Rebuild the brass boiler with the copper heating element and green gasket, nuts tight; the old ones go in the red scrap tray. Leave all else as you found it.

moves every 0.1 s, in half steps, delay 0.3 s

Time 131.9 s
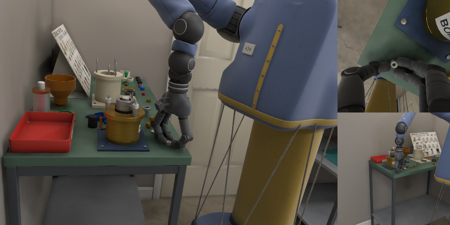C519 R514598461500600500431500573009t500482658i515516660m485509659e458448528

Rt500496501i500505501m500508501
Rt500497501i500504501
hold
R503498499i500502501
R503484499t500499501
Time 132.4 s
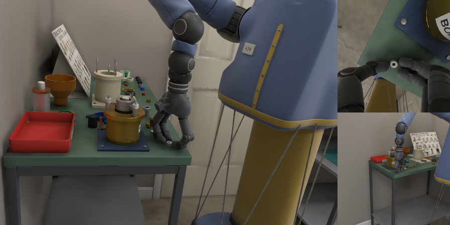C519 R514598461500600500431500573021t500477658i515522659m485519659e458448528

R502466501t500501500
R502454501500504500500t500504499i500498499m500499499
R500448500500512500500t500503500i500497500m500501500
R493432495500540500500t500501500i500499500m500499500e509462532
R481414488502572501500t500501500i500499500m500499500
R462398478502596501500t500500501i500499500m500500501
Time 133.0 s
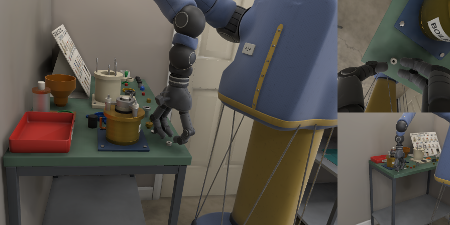C519 R513592461500600500432500573023t500476658i515524660m485520660e459444531

R442396472502608501500e500468554
R428406464502612501500m500501500e499476545
R422420459501614503500e496490531
R425444461501616503500t500500499e491506518
R434468466499612502500e486518507
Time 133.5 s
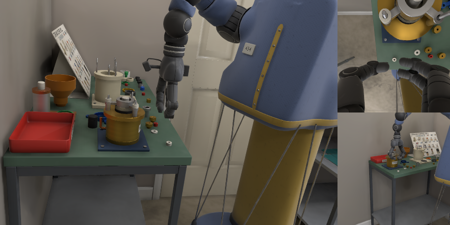C519 R505569457500600500494500600020t500478659i515521660m485520660e460433543

R453496477499604502500e481530499
R473518487501590503500e480538492
R490534494502554501500e483538489
R501538498500520500500
R504534500499504502500
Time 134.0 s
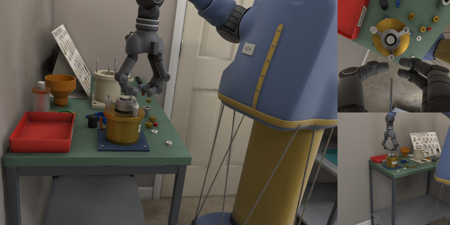C519 R486557449500600500584500555020t500478658i515521660m485520660e457435547

R504526500
R504514500
hold
hold
R503498499t500503500i500497500m500497500
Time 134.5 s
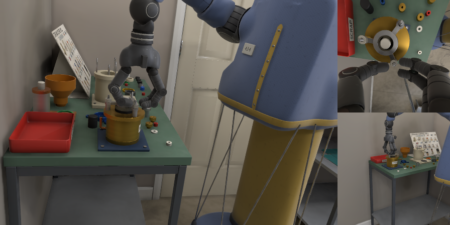C519 R485566448500600500595500532020t500478658i515521660m485520660e454442545

Rt500505500i500495500m500495500
hold
Rt500504500i500495500m500495500
Rt500503500i500495500m500495500
Rt500498500i500501500m500495500
Ri500501500m500495500
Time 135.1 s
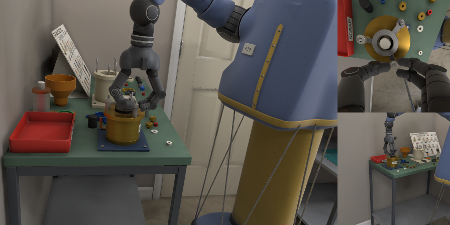C519 R485567448500600500595500533013t500482658i515517660m485517660e454442545

Rm500495500
Rt500501500i500499500m500501500
Rt500504499i500497499m500500499
R503496499m500500499
R503486499i500497499
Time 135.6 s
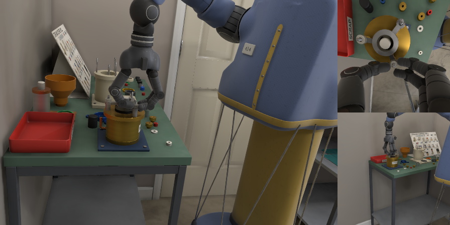C519 R485567448500600500594500533010t500481658i515517660m485509660e454442545

R503472499
R502466501i500497499m500499500
R504464502
R507466503500492500500
R511468505500482500500
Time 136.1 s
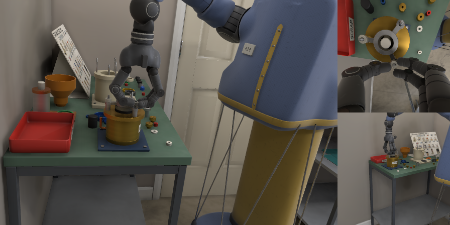C519 R485564448500600500594500533007t500483658i515516660m485509659e455441545

R523478518500474500500e508478512
R537492530500470500500
R550508542500468500500
R557522550500466500500
R557538550501468498500e493512508
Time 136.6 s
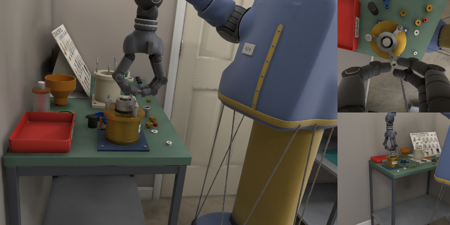C519 R487556450500600500590500544007t500483658i515516660m485509659e457435548

R555550546503472499500
R548560541502474501500
R542568535500476500500
R534574527501478498500
R528578522501480498500e481550479
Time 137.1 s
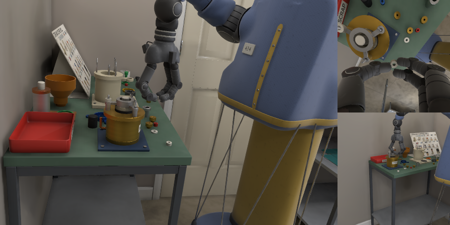C519 R501564462500600500574500568007t500483658i515516660m485509659e456436551

R521578517500482500500e484550476
R515574511500484500500e483552478
R508560506500486500500e483548484
R506546502500490500500e488536487
R504534502
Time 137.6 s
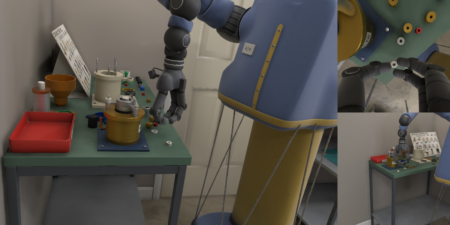C519 R509585470500600500558500581007t500483658i515516660m485509659e452448544

R503526499
R503514499
hold
hold
R503498499
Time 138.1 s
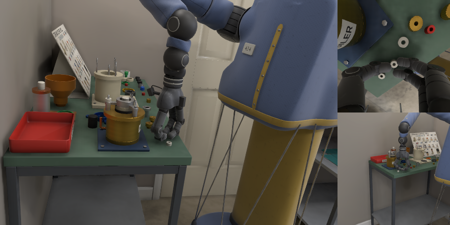C519 R510598470500600501552499585007t500483658i515516660m485509659e449457540

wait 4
Rt500501500i500499500
Rt500499500i500501500
Rt500498500i500502500m500502500
Rt500497500i500503500m500504500
R502500501t500496500i500504500m500505500
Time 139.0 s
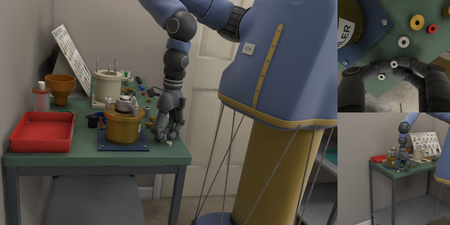C519 R510598470500600501552500585007t500483658i515516660m485509659e449457540

Rt500495500i500506500m500510500
Rt500495501m500508501
Rt500495501i500505501m500506501
hold
R503498499
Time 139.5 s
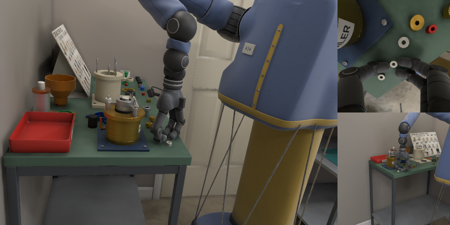C519 R510598470500600500552500585018t500478658i515520660m485516659e449457540

R503486499m500502501
R503470499t500500501m500501500
R503458499500502500500t500502500i500499500m500499500
R503452499500504500500m500500499
R499438497500524500500t500502499i500499499m500499499e508462529
R493422497500550500500t500503499i500498499m500499499e512454535
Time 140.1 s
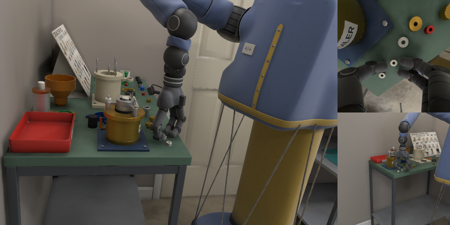C519 R510595470500600500552500585025t500475659i515524660m485521660e449455541

R476404490500576500500e510450549
R457394484502596501500m500499500
R436400478502608501500t500499501i500500501m500501501
R418416473502612501500t500499501i500499501e500480548
R409436469502610501500e498488536
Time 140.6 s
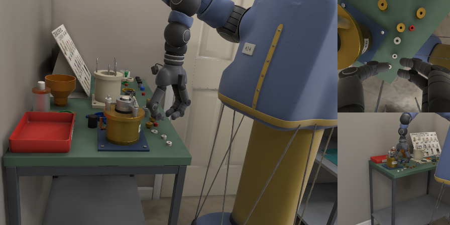C519 R507577469500600500578500562020t500478658i515522660m485519659e452443550

R401448468501612503500e495500524
R403466469501612503500e506486511
R406482470501612503500e506488502
R418494473499610502500e493514495
R429508477499610502500e483534495
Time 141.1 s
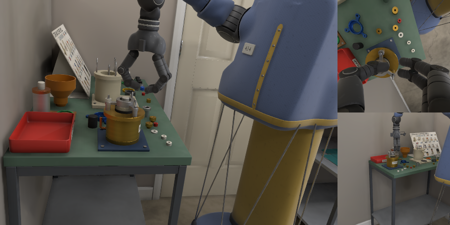C519 R485556463500600500594500466020t500478659i515521660m485520660e452438561

R449522483501604503500e494516489
R471532490501592503500e497512486
R490534494500562504500e491520490
R501538498499526502500e487528495
R504532500
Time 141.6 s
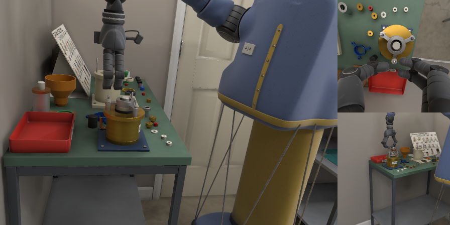C519 R463557456501600501519500402020t500478659i515521660m485520660e452439560

R502526501499500502500
R503516499
hold
hold
hold
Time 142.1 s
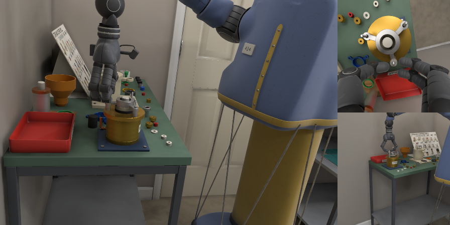C519 R461566456500600500491500400020t500478659i515521660m485520660e450444558

Rt500502500i500498500m500498500
Rt500505500i500495500m500495500
Ri500495500
Rt500504500i500494500m500495500
Rt500498500i500494500m500495500
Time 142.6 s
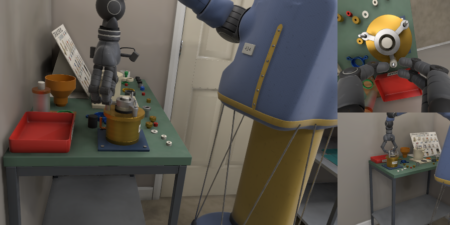C519 R461567456500600500491500400019t500479659i515520660m485519660e450445558

Ri500500499m500495500
Rm500495500
Ri500501499m500495500
Rt500502500i500498500m500500499
Rt500504499i500496499m500500499
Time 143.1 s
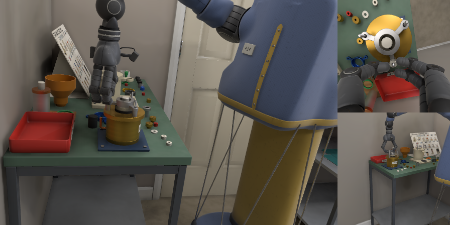C519 R461567456500600500491500400012t500479659i515515661m485512660e450445558

Rm500500499
R503488499
R503476499t500503499
R503466499i500496499m500499500
R504464502
